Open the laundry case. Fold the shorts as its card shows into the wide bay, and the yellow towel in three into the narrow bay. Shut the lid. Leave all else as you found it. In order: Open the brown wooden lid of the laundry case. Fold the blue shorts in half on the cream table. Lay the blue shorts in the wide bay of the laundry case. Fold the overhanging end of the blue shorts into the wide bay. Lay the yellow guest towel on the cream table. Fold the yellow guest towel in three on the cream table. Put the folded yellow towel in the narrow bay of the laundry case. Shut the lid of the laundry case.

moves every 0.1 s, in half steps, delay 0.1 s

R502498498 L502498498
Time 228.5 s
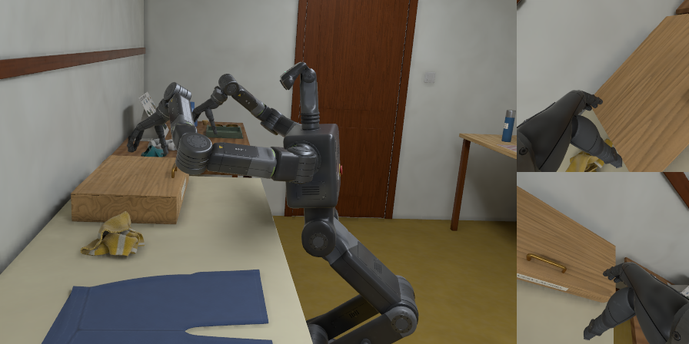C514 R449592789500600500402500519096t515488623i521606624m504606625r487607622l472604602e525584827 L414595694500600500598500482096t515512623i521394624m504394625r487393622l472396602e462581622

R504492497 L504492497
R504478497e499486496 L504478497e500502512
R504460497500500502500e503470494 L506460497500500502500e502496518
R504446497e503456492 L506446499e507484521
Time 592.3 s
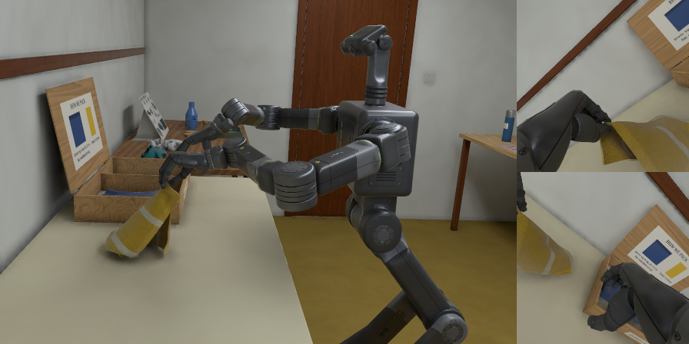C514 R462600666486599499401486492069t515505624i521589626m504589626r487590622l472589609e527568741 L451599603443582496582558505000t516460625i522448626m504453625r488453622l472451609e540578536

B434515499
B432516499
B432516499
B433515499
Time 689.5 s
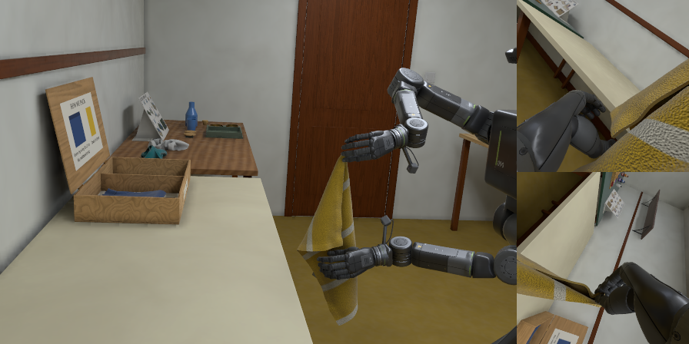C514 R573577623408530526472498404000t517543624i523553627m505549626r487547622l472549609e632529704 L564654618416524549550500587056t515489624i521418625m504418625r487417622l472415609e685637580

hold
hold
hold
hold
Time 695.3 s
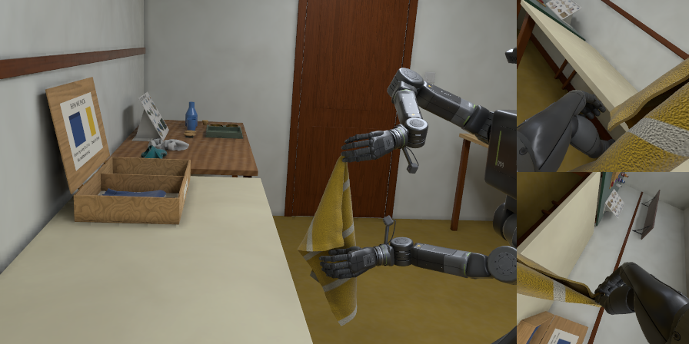C514 R573577622408530526472498404000t517543624i523553627m505549626r487547622l472549609e632529704 L566653619414521546547500588056t515489624i521418625m504418625r487417622l472415609e681635574

L517494508503494508500e551518566
L519494506503494506500e552514572
L519498504503494504500e545508563
L512500500e525504539
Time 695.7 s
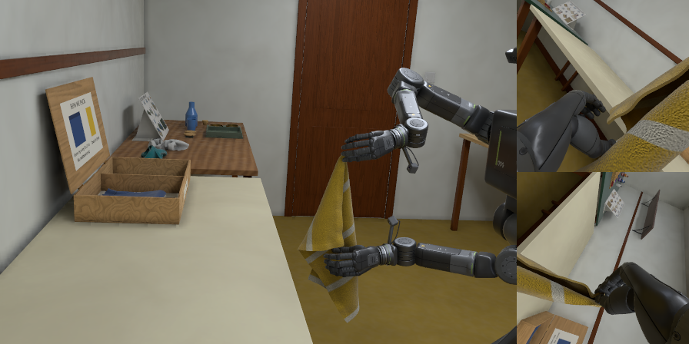C514 R573577623408530526472498404000t517543624i523553627m505549626r487547622l472549609e632529704 L569652620411516542543500590056t515489624i521418625m504418625r487417622l472415609e691638588

Le508502513
hold
hold
hold
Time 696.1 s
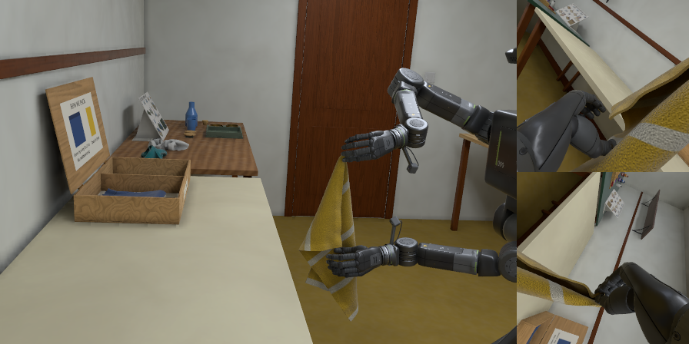C514 R573577623408530526472498404000t517543624i523553627m505549626r487547622l472549609e632529704 L570653620410515541542500591056t515489624i521418625m504418625r487417622l472415609e692639590

hold
hold
hold
hold
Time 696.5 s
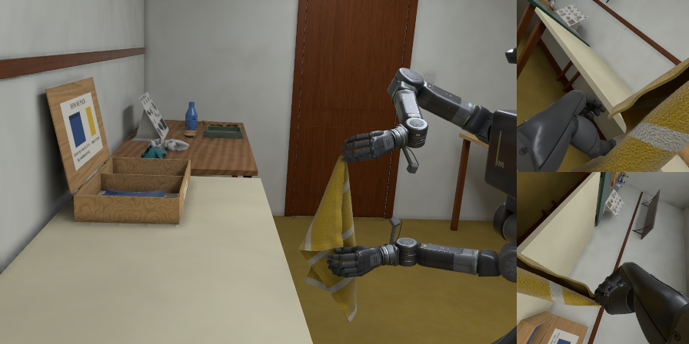C514 R573577623408530526472498404000t517543624i523553627m505549626r487547622l472549609e632529704 L570653620410515541542500591056t515489624i521418625m504418625r487417622l472415609e692639590

hold
hold
hold
hold
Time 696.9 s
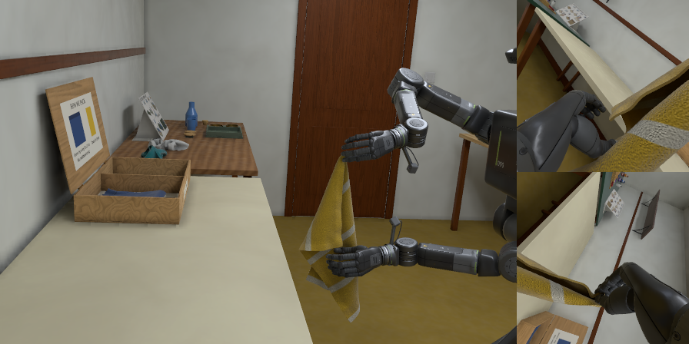C514 R573577623408530526472498404000t517543624i523553627m505549626r487547622l472549609e632529704 L570653620410515541542500591056t515489624i521418625m504418625r487417622l472415609e692639590

hold
hold
hold
hold
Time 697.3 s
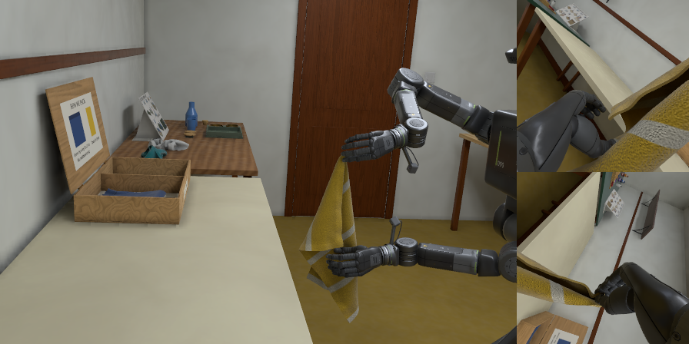C514 R573577623408530526472498404000t517543624i523553627m505549626r487547622l472549609e632529704 L570653620410515541542500591056t515489624i521418625m504418625r487417622l472415609e692639590

hold
hold
hold
hold
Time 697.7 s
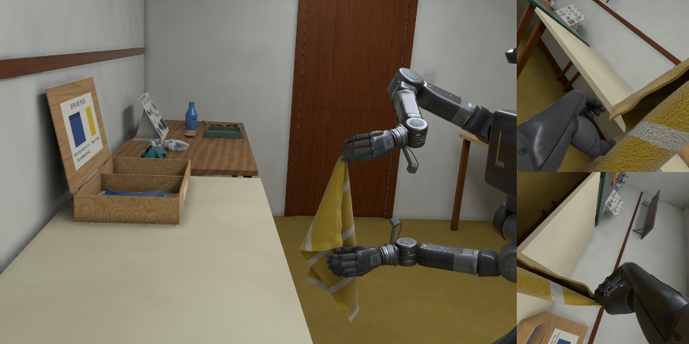C514 R573577623408530526472498404000t517543624i523553627m505549626r487547622l472549609e632529704 L570653620410515541542500591056t515489624i521418625m504418625r487417622l472415609e692639590

hold
hold
hold
hold
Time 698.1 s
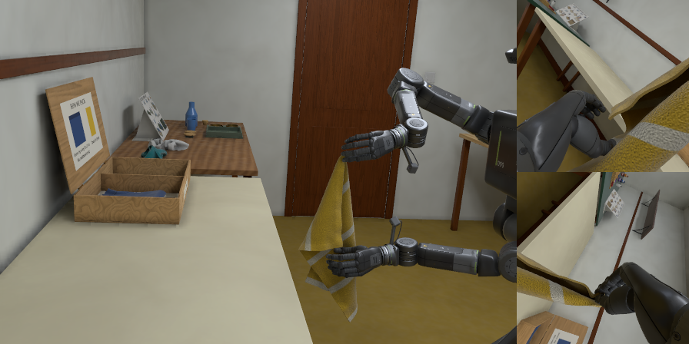C514 R573577623408530526472498404000t517543624i523553627m505549626r487547622l472549609e632529704 L570653620410515541542500591056t515489624i521418625m504418625r487417622l472415609e692639590

hold
hold
hold
hold
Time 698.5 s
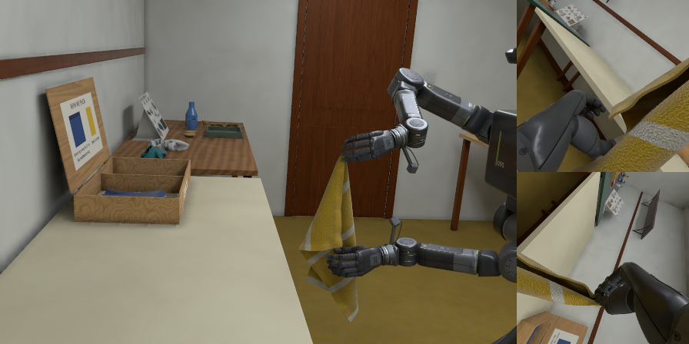C514 R573577623408530526472498404000t517543624i523553627m505549626r487547622l472549609e632529704 L570653620410515541542500591056t515489624i521418625m504418625r487417622l472415609e692639590

hold
hold
hold
hold
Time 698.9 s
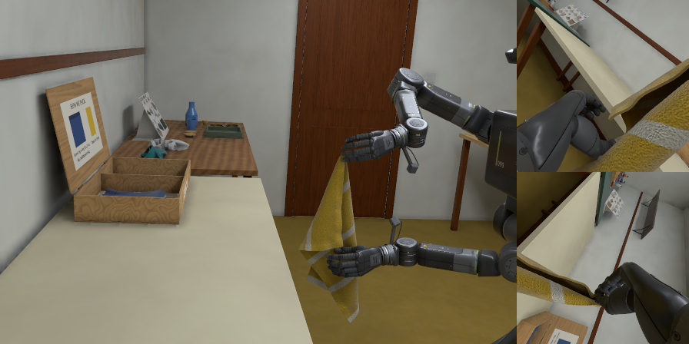C514 R573577623408530526472498404000t517543624i523553627m505549626r487547622l472549609e632529704 L570653620410515541542500591056t515489624i521418625m504418625r487417622l472415609e692639590

hold
hold
hold
hold
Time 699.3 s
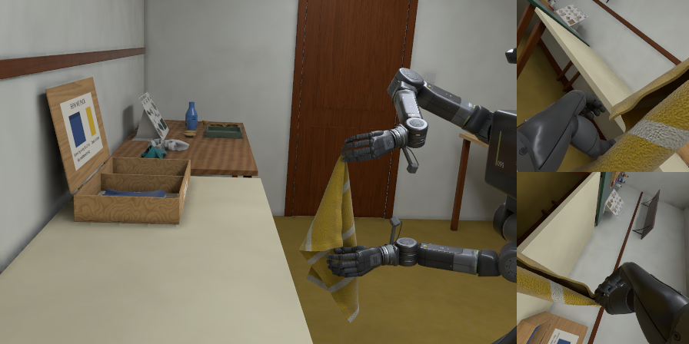C514 R573577623408530526472498404000t517543624i523553627m505549626r487547622l472549609e632529704 L570653620410515541542500591056t515489624i521418625m504418625r487417622l472415609e692639590

hold
hold
hold
hold
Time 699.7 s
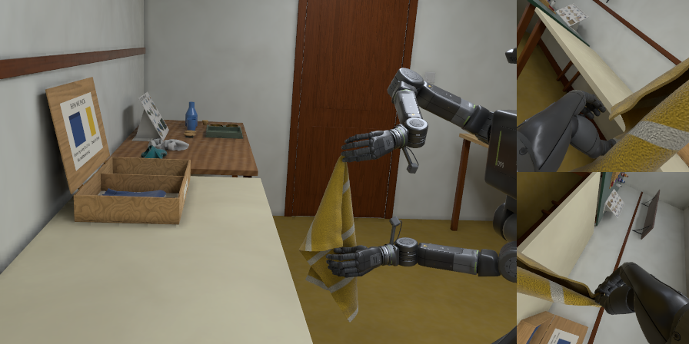C514 R573577623408530526472498404000t517543624i523553627m505549626r487547622l472549609e632529704 L570653620410515541542500591056t515489624i521418625m504418625r487417622l472415609e692639590

hold
hold
hold
hold
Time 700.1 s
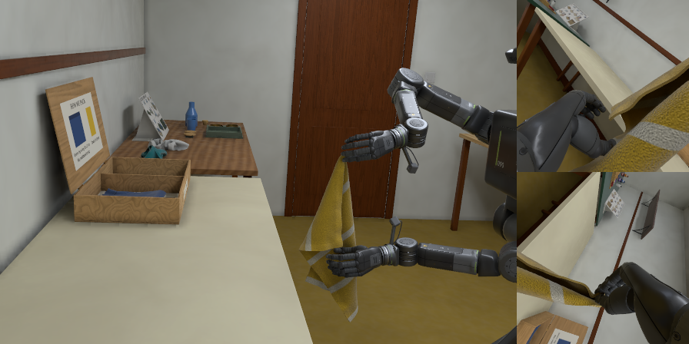C514 R573577623408530526472498404000t517543624i523553627m505549626r487547622l472549609e632529704 L570653620410515541542500591056t515489624i521418625m504418625r487417622l472415609e692639590

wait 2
L500486500500500502500
L500474500e494500489
L500470500502502502500e494500483
L502472498e496500482
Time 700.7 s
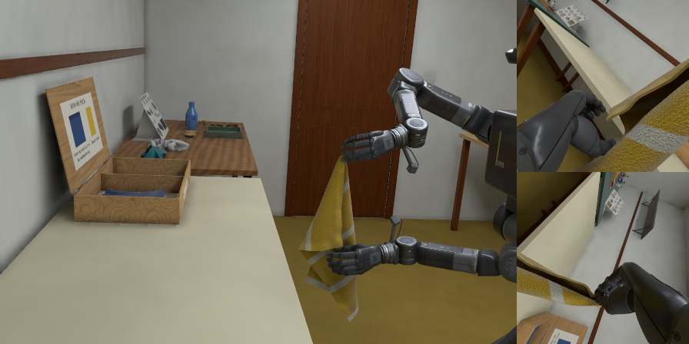C514 R573577623408530526472498404000t517543624i523553627m505549626r487547622l472549609e632529704 L569650621410514542542501591056t515489624i521418625m504418625r487417622l472415609e691639588

L502472498500502502500e496500484
L502472498500502502500e496502484
L502474498500502502500e494502485
L502474500e494500483
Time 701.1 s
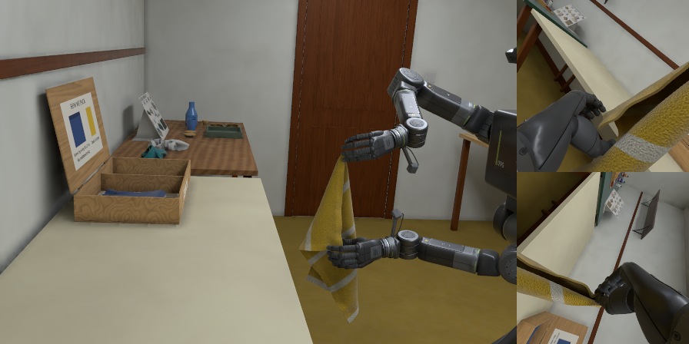C514 R573577623408530526472498404000t517543624i523553627m505549626r487547622l472549609e632529704 L569645620411513543543500590056t515489624i521418625m504418625r487417622l472415609e690639585

L502472500500502502500e494498483
L502476498e494498483
L502482498500502500500
L502492500
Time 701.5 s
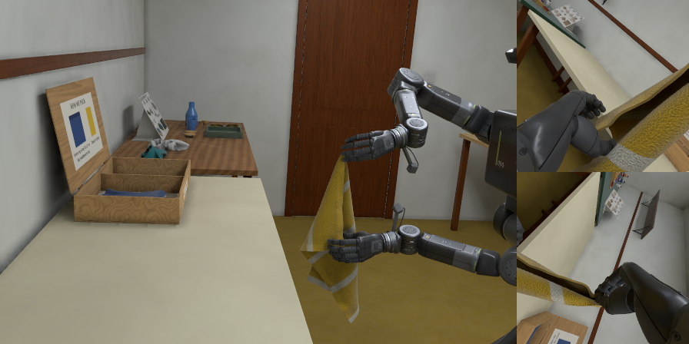C514 R573577623408530526472498404000t517543624i523553627m505549626r487547622l472549609e632529704 L569640620411513544544500590056t515489624i521418625m504418625r487417622l472415609e689639582

hold
hold
hold
hold
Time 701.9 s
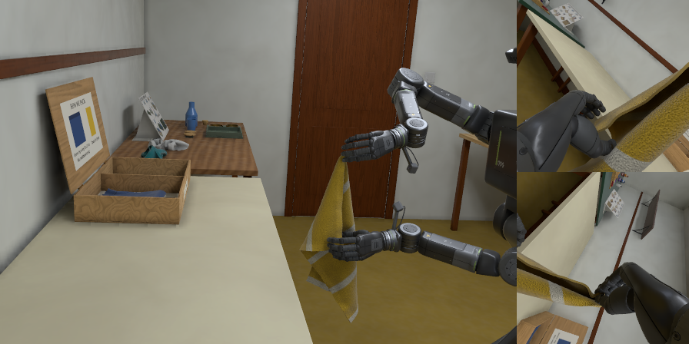C514 R573577623408530526472498404000t517543624i523553627m505549626r487547622l472549609e632529704 L569640620411513544545500589056t515489624i521418625m504418625r487417622l472415609e689639582

hold
hold
hold
Lt500498500i500502500m500501500r500502500l500502500
L504498497t500495500i500505500m500505500r500505500l500506500e494500487
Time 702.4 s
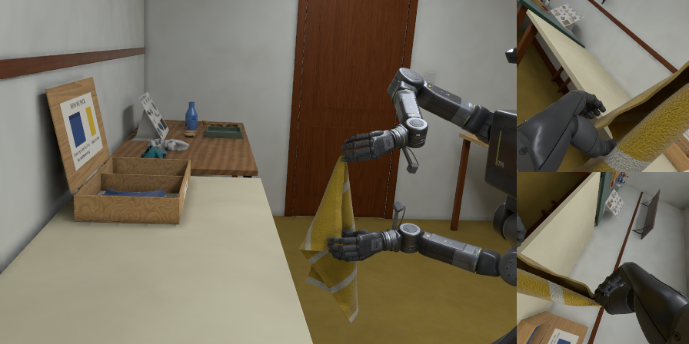C514 R573577623408530526472498404000t517543624i523553627m505549626r487547622l472549609e632529704 L569640620411513544545500589055t515488624i521418625m504418625r487417622l472416609e689639582

L506498497r500505500e491498479
Lt500495500i500505500m500505500r500505500l500506500e491498481
L506496499t500496500i500505500m500505500r500505500l500506500
L506498497500500498500t500496500m500505500r500505500l500506500
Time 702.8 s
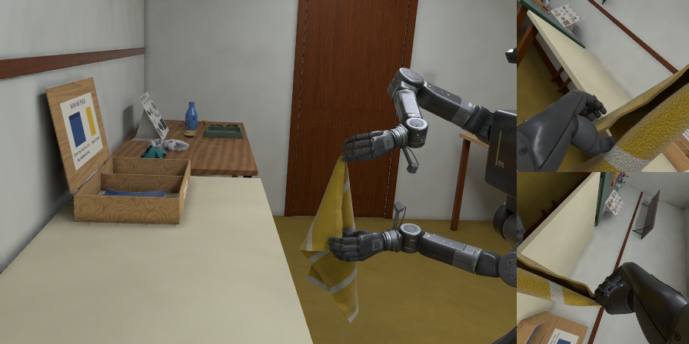C514 R573577622408530526472498404000t517543624i523553627m505549626r487547622l472549609e632529704 L570640620411513544545500589043t515482624i521425625m504424625r488424622l472423609e688638578

Lt500496500i500504500m500505500r500505500l500506500
L504498497t500496500i500504500m500505500r500505500l500506500
L504498499t500496500i500504500m500504500r500505500l500505500
Lt500496500i500504500m500504500r500505500l501505500
